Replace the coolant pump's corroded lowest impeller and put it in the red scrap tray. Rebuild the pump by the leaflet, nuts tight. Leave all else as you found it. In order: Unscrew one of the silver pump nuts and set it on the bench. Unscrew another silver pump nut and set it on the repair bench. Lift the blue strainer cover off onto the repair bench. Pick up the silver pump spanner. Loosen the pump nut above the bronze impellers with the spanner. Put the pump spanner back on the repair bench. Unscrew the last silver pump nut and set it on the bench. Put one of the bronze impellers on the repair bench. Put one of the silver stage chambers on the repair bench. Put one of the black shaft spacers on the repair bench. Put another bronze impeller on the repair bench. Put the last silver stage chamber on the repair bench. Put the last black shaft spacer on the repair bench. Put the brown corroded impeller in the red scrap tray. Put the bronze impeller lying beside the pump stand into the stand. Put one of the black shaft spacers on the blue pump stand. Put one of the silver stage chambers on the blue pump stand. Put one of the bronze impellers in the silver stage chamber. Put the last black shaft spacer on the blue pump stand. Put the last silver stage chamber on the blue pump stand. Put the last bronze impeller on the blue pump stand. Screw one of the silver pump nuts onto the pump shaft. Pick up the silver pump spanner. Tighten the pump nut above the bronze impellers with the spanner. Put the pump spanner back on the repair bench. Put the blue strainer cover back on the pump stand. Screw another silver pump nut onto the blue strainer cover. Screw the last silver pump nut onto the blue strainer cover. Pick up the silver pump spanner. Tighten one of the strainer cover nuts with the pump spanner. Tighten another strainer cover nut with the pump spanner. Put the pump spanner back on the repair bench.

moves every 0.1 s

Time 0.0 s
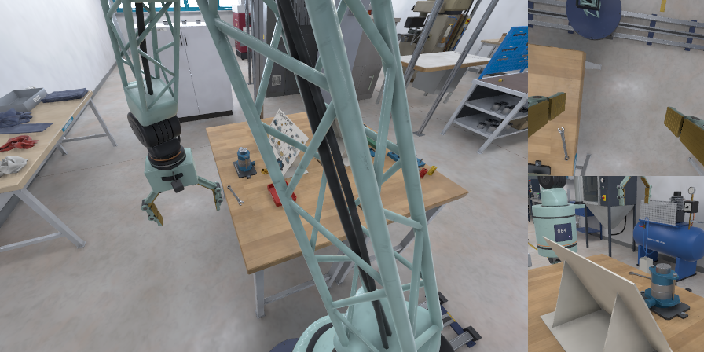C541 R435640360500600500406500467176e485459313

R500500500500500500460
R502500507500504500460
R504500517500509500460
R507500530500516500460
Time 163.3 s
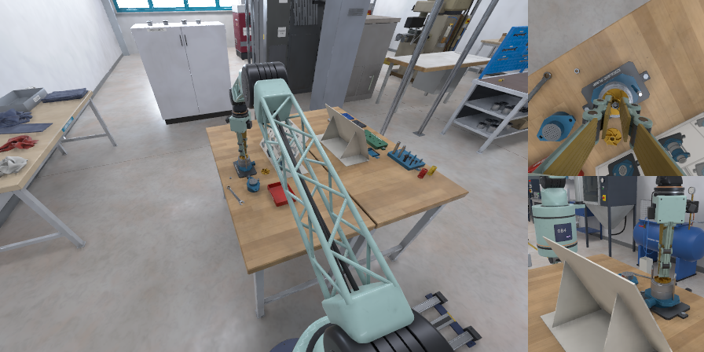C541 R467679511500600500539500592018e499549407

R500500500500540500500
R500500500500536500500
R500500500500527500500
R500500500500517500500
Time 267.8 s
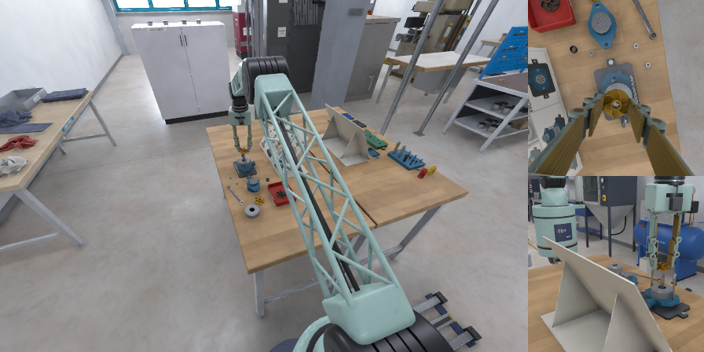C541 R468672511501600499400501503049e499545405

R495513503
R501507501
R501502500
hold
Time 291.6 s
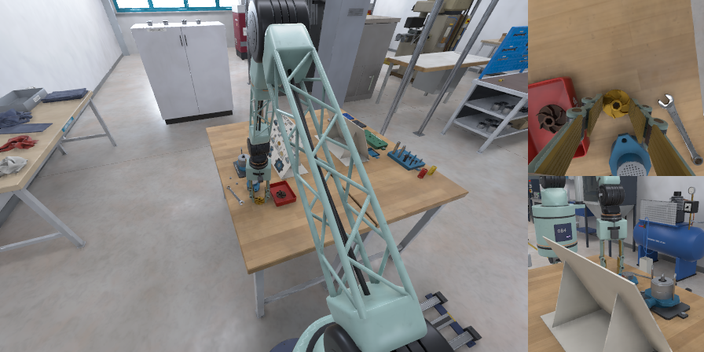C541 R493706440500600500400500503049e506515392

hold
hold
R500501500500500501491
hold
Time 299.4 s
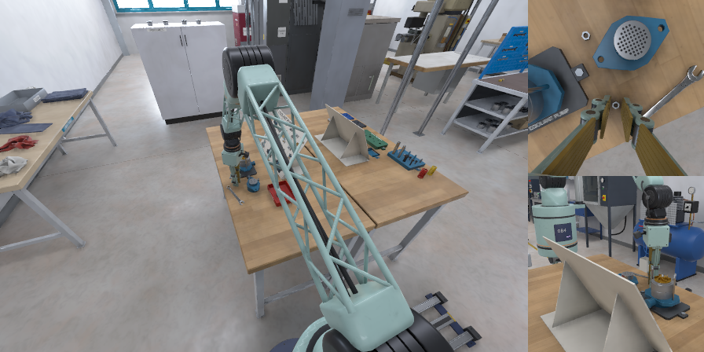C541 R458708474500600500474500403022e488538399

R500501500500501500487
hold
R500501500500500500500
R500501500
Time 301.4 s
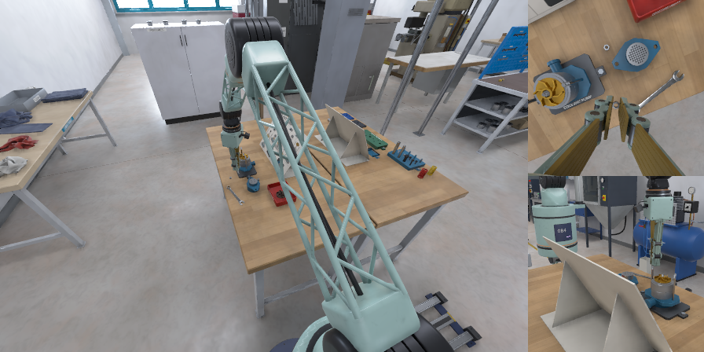C541 R460680480500600500480500402012e493523393

R508470535499490500500
R510479541500488500500
R511490546500486500500
R511499546501486500500
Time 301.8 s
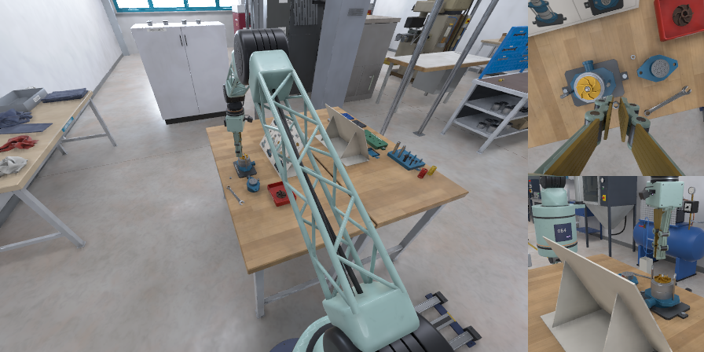C541 R464669497500600498498498400012e497531399

R510508541502488500500
R508514531502491500500
R504517519503495500500
R502516509503498500500
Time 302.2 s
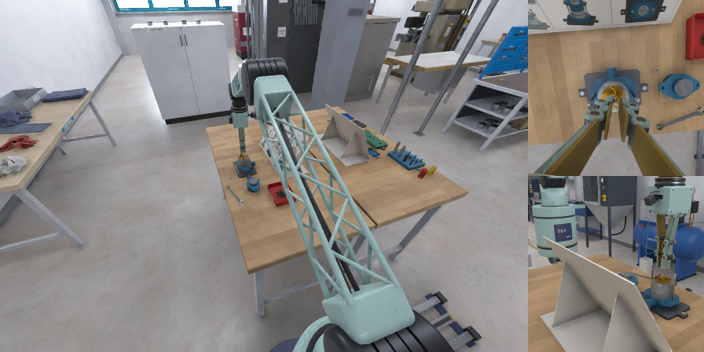C541 R467674510500600498512498401012e499547406

R500510503502499500500
hold
hold
hold
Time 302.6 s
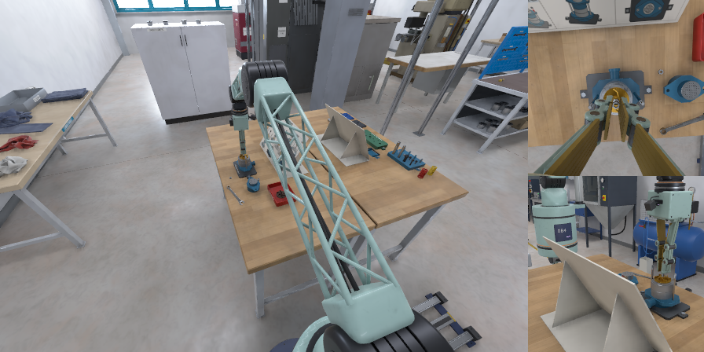C541 R467676511500600500513500401012e499548406

R501502500
R501503500
R500504500
R500505500
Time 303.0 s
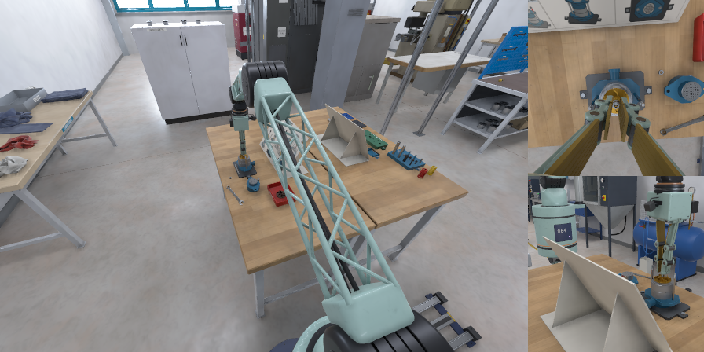C541 R467677511500600500513499401012e499548407

R500505500
R500505500
hold
hold
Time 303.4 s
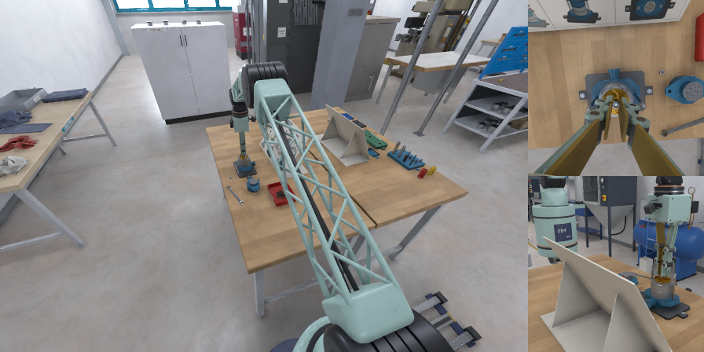C541 R467679511500600500513500401012e499549407

R500501500500508500500
R500501500501518500500
R500501500500529500500
R500501500500536500500
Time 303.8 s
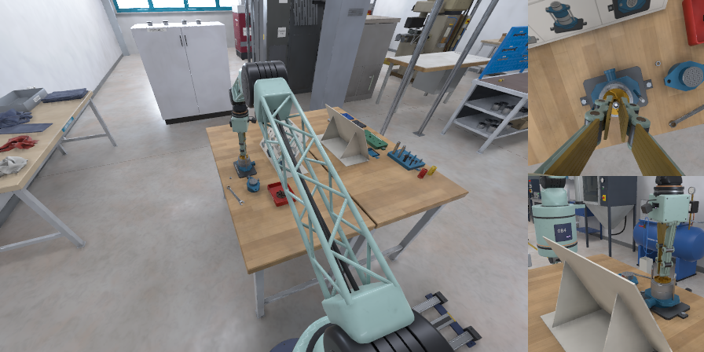C541 R467679511500600500487500401012e499549407

R500501501500538500500
R500501500500539500500
R500501500500539500500
R500501500500539500500
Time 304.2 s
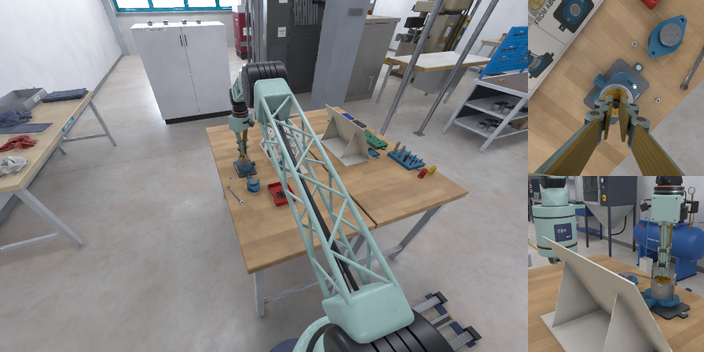C541 R467679511500600500433500426012e499548407

R500501500500539500500
R500501501500539500500
R500501501500539500500
R500501501500539500500
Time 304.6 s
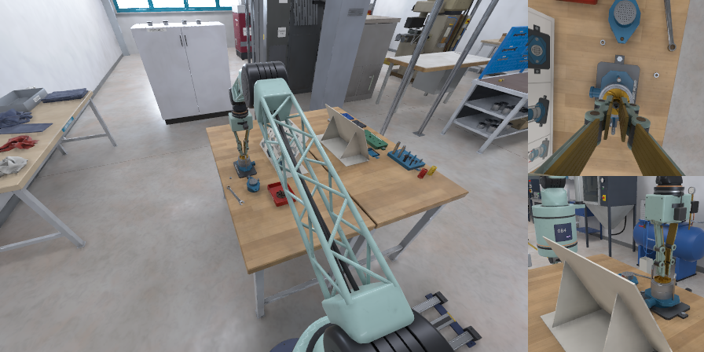C541 R467679511500600500403500477012e499549407

R500501500501539500500
R500501500501539500500
R500501501500539500500
R500501501499539501500
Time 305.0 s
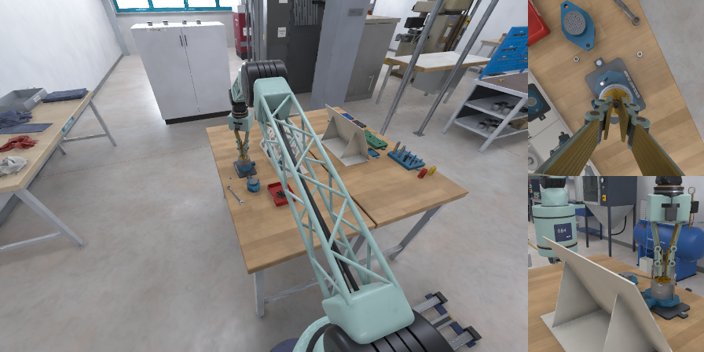C541 R467679511500600500407500537012e499548407

R500501501500539501500
R500501501501539500500
R500501501500539499500
R500501501500539500500
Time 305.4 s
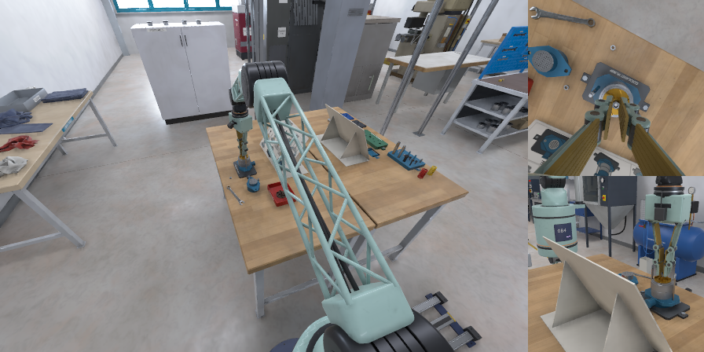C541 R467679511500600500438500579012e498549407

R500501501500539501500
R500501501501539500500
R500501501500539500500
R500501501500538500500
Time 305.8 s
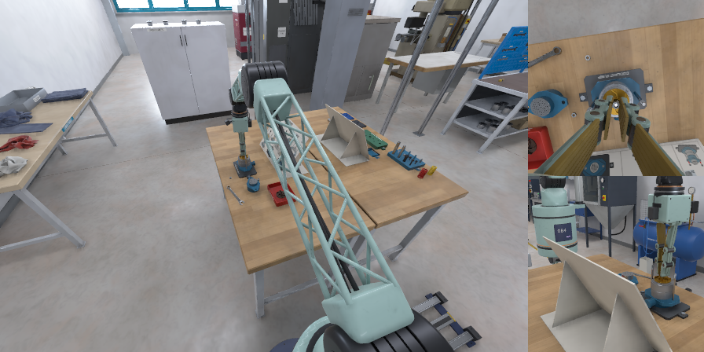C541 R467679511500600500502500600012e499549407

R500501501500536500500
R500501501500527500500
R500501501500517500500
R500500501501508500500
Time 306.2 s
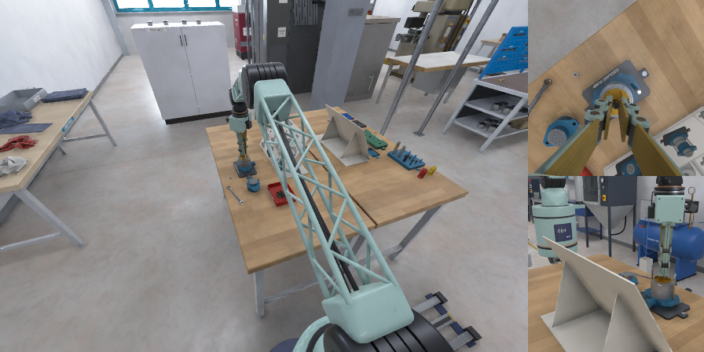C541 R467679511500600500543500590012e499549407

R500500501501502500510
R500500501500500500505
hold
hold
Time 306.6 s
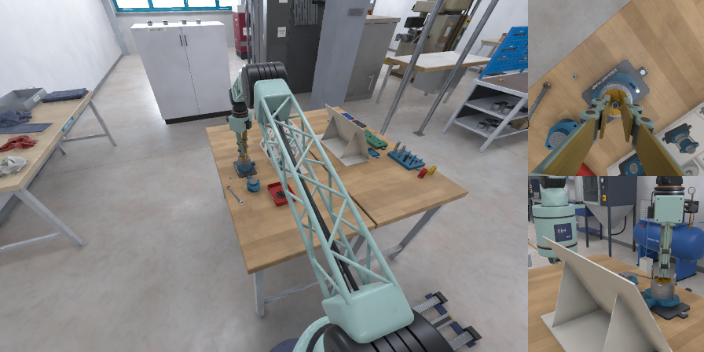C541 R467679511500600500545500589021e499549407

R500500499
hold
R500500500500498500500
R500500500500490500500
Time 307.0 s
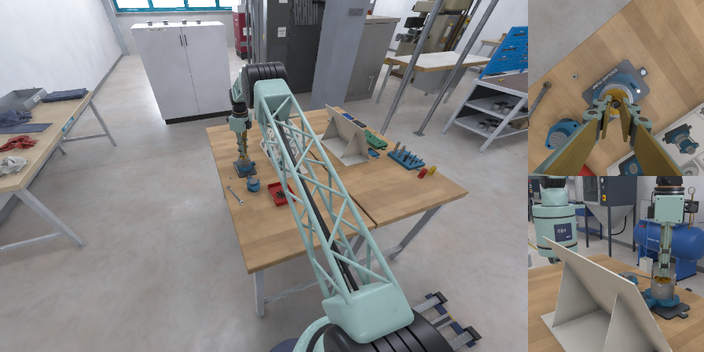C541 R467679511500600500544500590018e499549407

R500500500500480500500
R500500500500470500500
R500500500500464500500
R500500500500461500500
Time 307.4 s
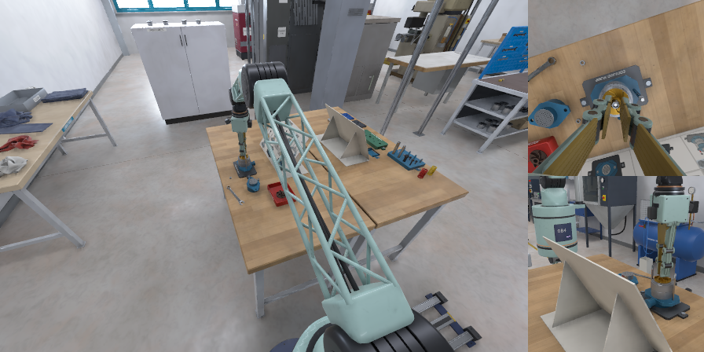C541 R467679511500600500503500600018e499549407

R500500500500461500500
R500500500500461500500
R500500500500461500500
R500500500500461500500
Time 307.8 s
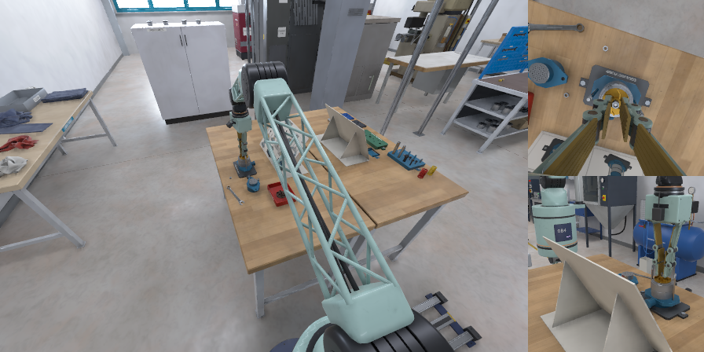C541 R467679511500600500445500584018e499549407

R500500500500461500500
R500500500500461500500
R500500500500462500500
R500500500500462500500
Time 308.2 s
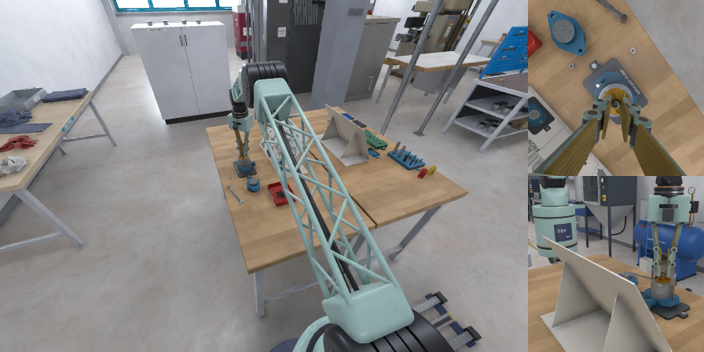C541 R467679511500600500408500538018e499549407

R500500500500461500500
R500500500500461500500
R500500500500461500500
R500500500500461500500
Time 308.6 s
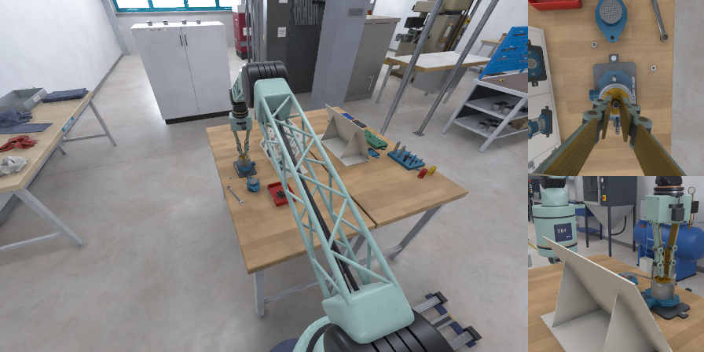C541 R467679511500600500402500478018e499549407

R500500500500462500500
R500500500500461500500
R500500500500461500500
R500501500500461500500
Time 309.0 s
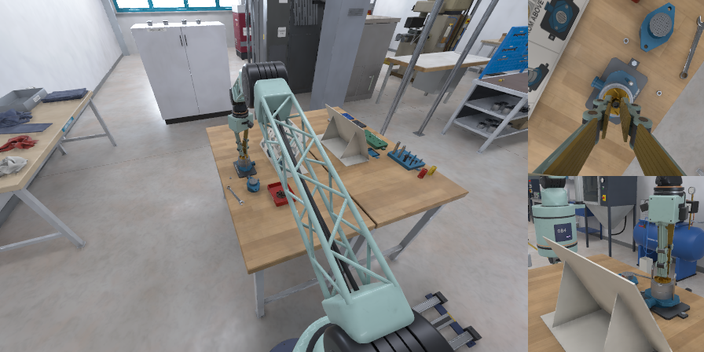C541 R467679511500600500432500427018e499549407

R500500500500462500500
R500500500500461500500
R500500500500461500500
R500501500500462500500
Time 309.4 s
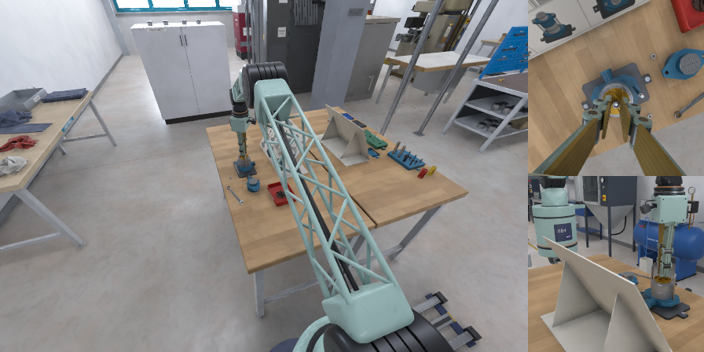C541 R467679511500600500485500401018e499549407

R500501500500462500500
R500500500500461500500
R500500500500461500500
R500500500500461500500
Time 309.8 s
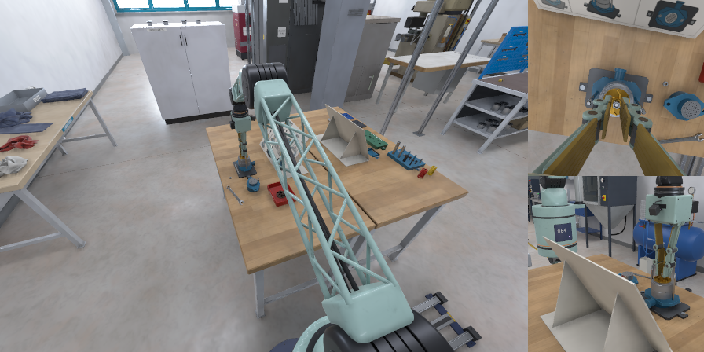C541 R467679511500600500544500410018e499550407

R500500500500461500500
R500500500500461500500
R500500500500461500500
R500500500500461500500
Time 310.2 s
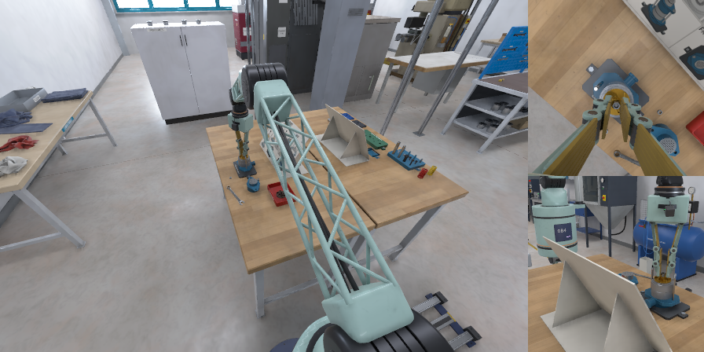C541 R467679511500600499587500451018e499550407

R500500500500461500500
R500500500500465500500
R500500500500474500500
R500500500500485500500
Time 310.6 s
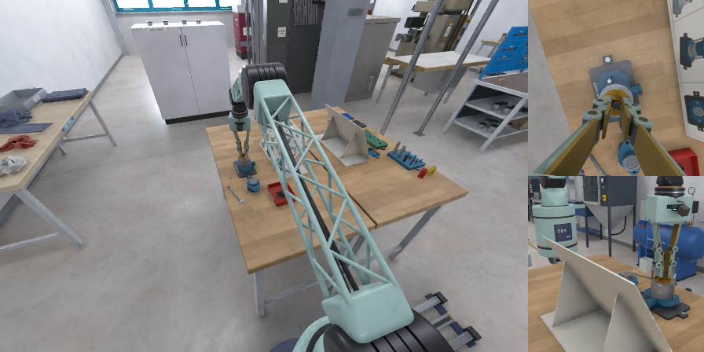C541 R467679511500600500600500500018e498550407

R500500500500494500500
R500501500500499500491
hold
hold
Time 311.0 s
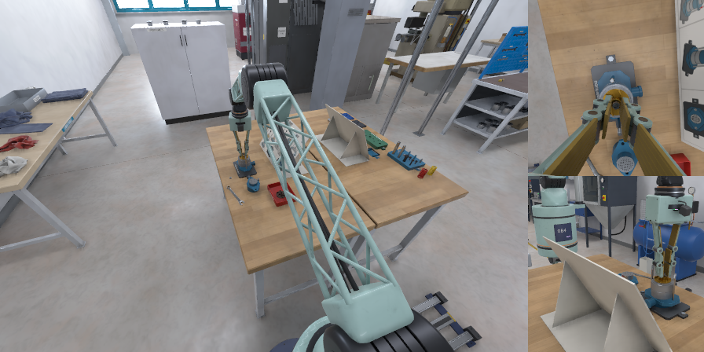C541 R467679511501600500600500506014e498550407

hold
hold
R500500500500500500495
R500500500500500500504
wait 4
R500500500500509500500
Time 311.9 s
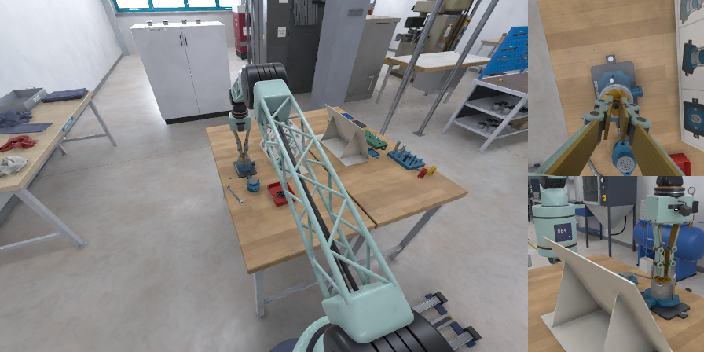C541 R467679511500600500600500506012e498550407

R500500500500519500500
R500500500500529500500
R500500500500536500500
R500500500500539500500
